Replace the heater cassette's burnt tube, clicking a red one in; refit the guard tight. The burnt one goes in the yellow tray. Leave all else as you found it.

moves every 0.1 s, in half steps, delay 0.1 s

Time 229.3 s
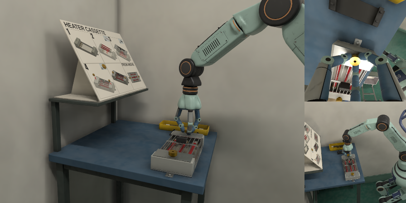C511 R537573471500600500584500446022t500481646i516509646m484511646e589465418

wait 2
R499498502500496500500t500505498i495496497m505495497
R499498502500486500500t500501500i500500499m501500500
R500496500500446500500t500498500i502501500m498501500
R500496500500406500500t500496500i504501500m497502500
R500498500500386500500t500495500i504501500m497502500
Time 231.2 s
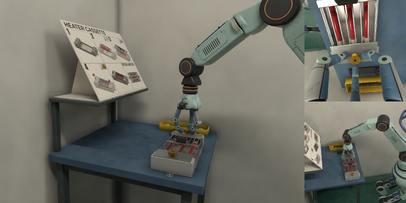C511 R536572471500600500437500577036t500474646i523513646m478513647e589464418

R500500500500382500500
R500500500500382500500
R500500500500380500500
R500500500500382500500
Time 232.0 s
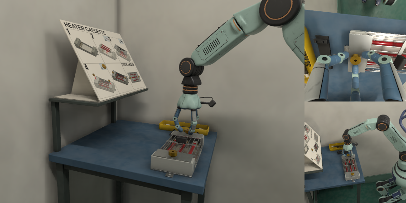C511 R537572471500600500437499422036t500474646i523513646m477513647e589465418

R500500500500380500500t500504500i496497500m504497500
R500500500500382500500
R500500500500388500500
R500500500500428500500t500504500i496498500m504498500
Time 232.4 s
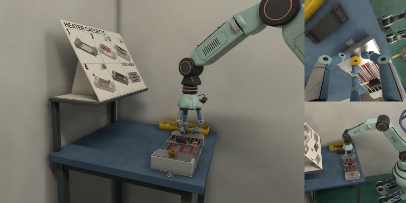C511 R536572471500600499521499402031t500477646i520512647m480512647e589465418

R501500498502478501500t500502500i497498499m503498499
R501500498502542501500t500505498i493496496m508496496
R500500500500594500500t500508497i489493494m512493494
R499500502500616500500t500509496i487494494m513492493
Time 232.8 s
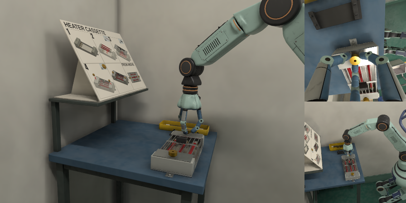C511 R537572471500600500538500408024t500480646i518509646m482510646e589464417

R499498502500620500500
R499498502500620500500t500507497m511491494
R501498503500620500500
R501498503500620500500
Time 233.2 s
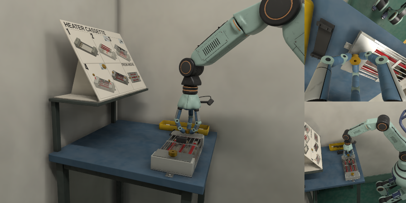C511 R537572471500600500453500411022t500482645i517509646m484511646e589465418

R501498503500620500500
R501498503500620500500
R501498503501618498500
R501498503501620498500
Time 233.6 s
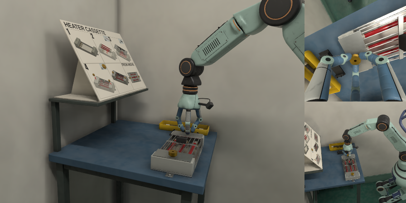C511 R537572471500600500402500482022t500481645i517509646m484510646e589465418

R502498501500622500500
R502498501502620501500i486496494m509491495
R502498501500618500500
R502498501500618500500
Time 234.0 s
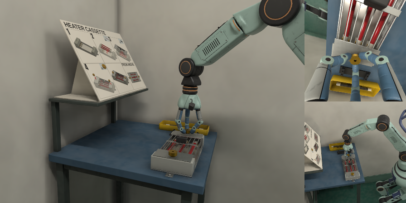C511 R537572471500600500424500565022t500481646i517508646m485510646e589465418

R502498501500622500500
R502498501500622500500
R502498501500620500500
R502498501501618498500
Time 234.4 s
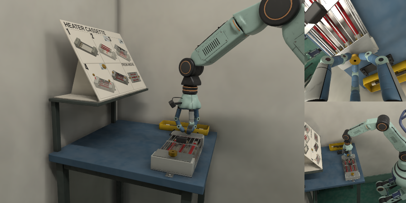C511 R536572471500600500504501600022t500481646i516509646m484509646e589465418

R502498501501618498500
R502498501500622500500
R501498498500620500500i489495495m511492494
R501498498500618500500
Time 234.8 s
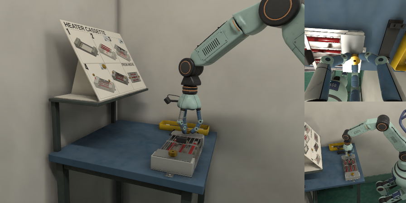C511 R537572471500600499581500559022t500481646i516509645m483509646e589465418

R500498500501620498500
R500498500501618498500
R500498500502610501500
R500498500502570501500
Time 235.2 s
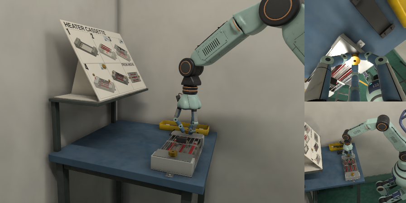C511 R537572471500600500597499475022t500481646i516509646m483509646e589465418

R499498502500526500500
hold
R499498502500500500500
Rt500506497i492496496m509494495
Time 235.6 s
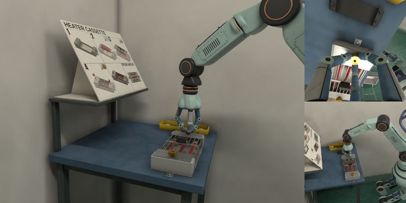C511 R537572471500600500584500446022t500481646i516509646m483509646e589465418

R500498500500496500500t500502499i497499499m503498499
R500498500500486500500t500499500i501501500m499500500
R500498500500446500500t500497500i503502500m497501500
R498500499500404500500t500495500i504502500m496502500
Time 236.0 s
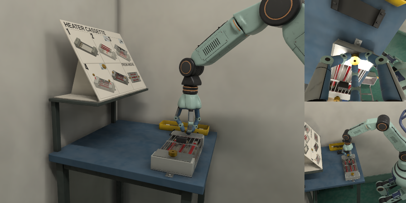C511 R537572471500600500589500454025t500480646i517510646m481509647e589465418

R498500499500384500500
R500500500500382500500t500498500i503501500m497502500
R500500500500382500500t500499500i503501500m499502500
R500502500500382500500t500499501m499502500
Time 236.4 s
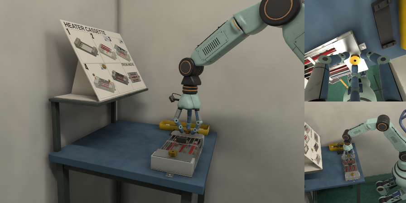C511 R537572471500600500593500536033t500476646i521512646m478512646e589465418

R500502500500382500500t500498501i502501501
R500500500500382500500
R500500500498380499500
R500500500498380499500
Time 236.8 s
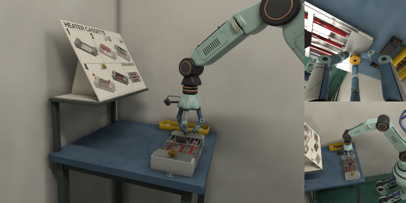C511 R537572471500600500530499595036t500474647i523513647m477513647e589464417

R500500500499384502500
R500500500499382502500
R500500500500382500500
R500500500500382500500
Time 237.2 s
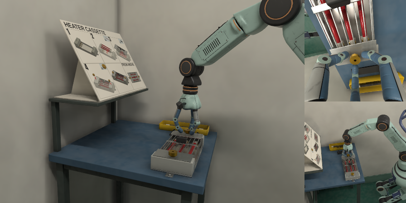C511 R537572471500600500446500584037t500474647i523513647m477513647e589464418

R500500500500380500500
R500500500500382500500
R500500500500380500500
R500500500500382500500
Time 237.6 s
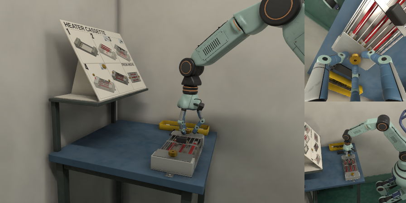C511 R536572471500600500401500510037t500474647i523513647m477513647e589464418

R500500500500384500500
R500500500500382500500
R500500500500380500500
R500500500500380500500
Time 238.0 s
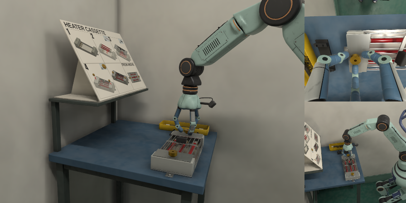C511 R537572471500600500429499429037t500474647i523513647m477513647e589465418

R500500500500382500500
R500500500500382500500t500505500i495498500m504498500
R500500500500384500500
R500500500500390500500t500505500i495497500m504497500
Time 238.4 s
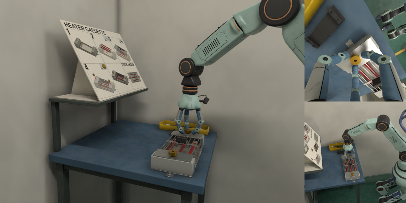C511 R537572471500600499510499400033t500476647i521512647m479513647e589465418

R500500500500428500500t500501500i498499500m501499500
R500500500500478500500t500504499i494497498m505497498
R500500500502542501500t500502500i498499500m503499500
R500500500502592501500t500504498i494497497m505497498
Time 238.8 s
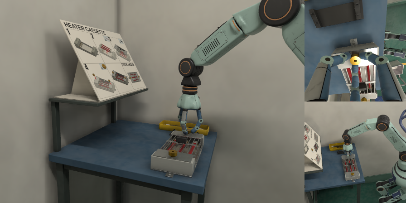C511 R537572471500600500545500411024t500480646i517510647m482510646e588465418

R500500500500614500500t500507497i490495495m508494496
R500500500500618500500t500510495i485494492m512491493
R499498502500620500500t500509496
R499498502500620500500
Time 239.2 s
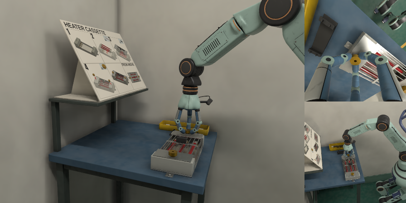C511 R537573471500600500464500407021t500482646i517508646m484510646e589465418

R499498502500620500500
R499498502500620500500m511491494
R499498502500620500500i485496494
R499498502500620500500
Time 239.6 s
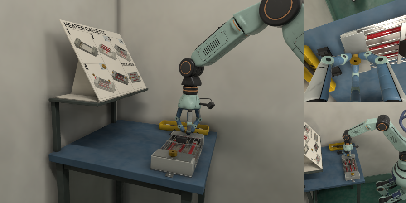C511 R537573471500600500405500470021t500482646i517508646m484510646e589465418

R499498502500620500500
R499498502501618498500
R501498503501618498500
R501498503502622501500
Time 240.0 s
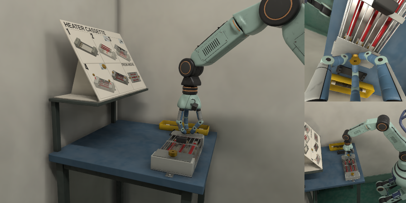C511 R536573471501600500417501556021t500482646i516508646m483510646e589465418

R501498503502620501500
R501498503500620500500
R501498503500620500500i485497493
R502498501500620500500
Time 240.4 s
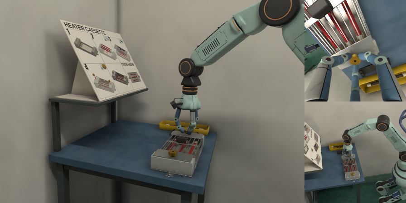C511 R536573471500600500491500600021t500481646i516508646m483509646e588465418

R502498501500622500500
R502498501500620500500
R502498501501620498500
R502498501501620498500
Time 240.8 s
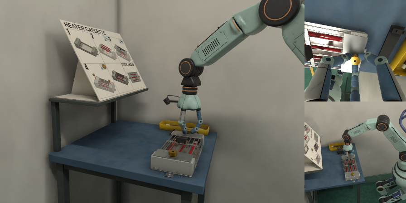C511 R536573471500600500573500568021t500481646i515509646m483509646e589465418

R503498499500620500500
R503498499500618500500
R501498498500620500500
R501498498501612498500
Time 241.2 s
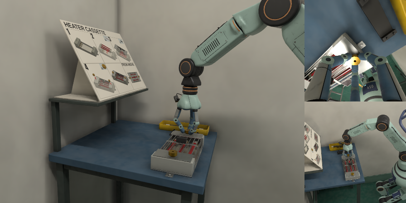C511 R537573471500600499599500486021t500481646i515509646m483509646e589465418

R500498500501570498500
R498498499500526500500i486497494m513492493
Rt500507497i489498495m511493494
Rt500506498i490499496m510494495
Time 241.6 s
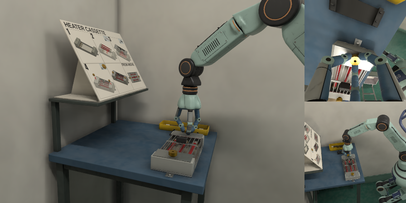C511 R537573471500600500584500446021t500482646i515509646m483509646e589465418

Rt500505498i492499497m508495496
R500498500500496500500t500502499i497499499m503498499
R500498500500486500500t500499500i501500500m499500500
R501498498500446500500t500497500i502501500m497501500
R499498497500404500500t500495500i504502500m496502500
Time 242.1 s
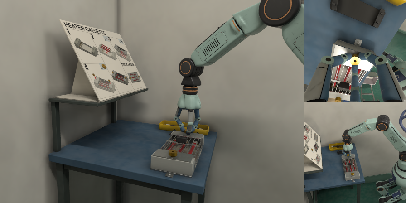C511 R537573471500600500586500450023t500481646i516510646m481510646e589465418

R500500500500384500500t500494500i506503500m496504500
R500500500500382500500m497503500
R500502500500380500500
R500500500499380502500
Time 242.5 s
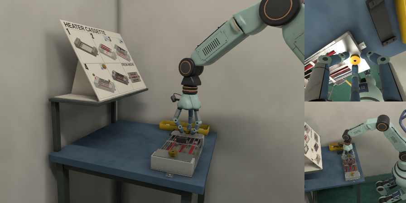C511 R537572471500600500597500525035t500474646i521512646m477513646e589465418

R500500500499382502500
R500500500500384500500
R500500500500380500500
R500500500500382500500
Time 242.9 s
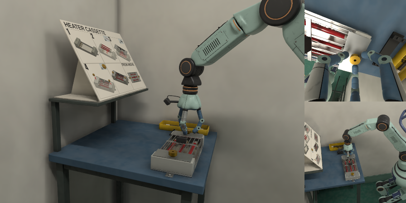C511 R537572471500600500541500591037t500474646i523513646m477513646e589465418

R500500500500382500500
R500500500500380500500
R500500500500382500500
R500500500500384500500
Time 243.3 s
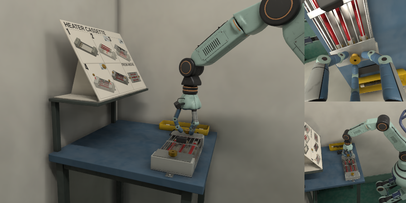C511 R536572471500600500455500589037t500474646i523513646m477513646e589464417

R500500500500382500500
R500500500500382500500
R500500500500382500500
R500500500500382500500
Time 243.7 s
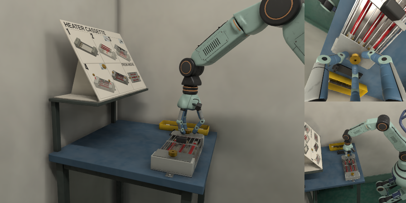C511 R536572471499600500402500522037t500474646i523513646m477513646e589464417

R500500500501382498500
R500500500501382498500
R500500500500382500500
R500500500500382500500
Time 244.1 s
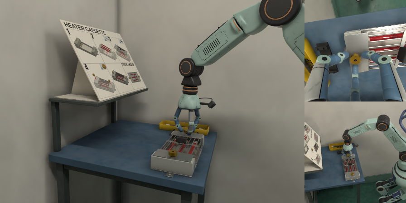C511 R537572471500600500422500438037t500474646i523513646m477513646e589465417

R500500500500384500500
R500500500500384500500t500504500i496498500m504498500
R500500500500382500500
R500500500500390500500t500504500i496498500
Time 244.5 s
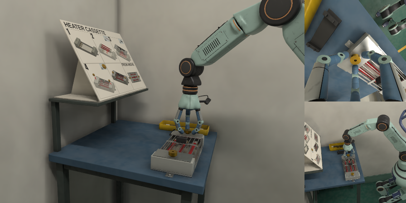C511 R537572471500600500499500400036t500474646i522513646m477513646e589465418

R500500500500426500500t500504500i496498500m504498500
R500500500500476500500t500504500i496498500m504498500
R500500500500540500500t500504500i497498500m504498500
R500500500500592500500t500502499i497498498m503498498
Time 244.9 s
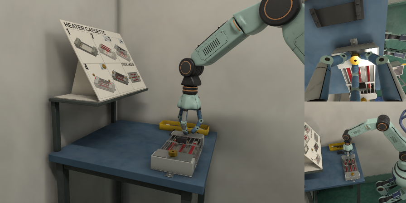C511 R537572471500600500550500413025t500480646i518510647m482511647e589465418

R500500500500614500500t500506497i491495495m508495495
R500500500500616500500t500510495i485493492m513491493
R500500500500616500500t500513494i482492490m515490491
R500498500500616500500t500513494i482491490m515490491
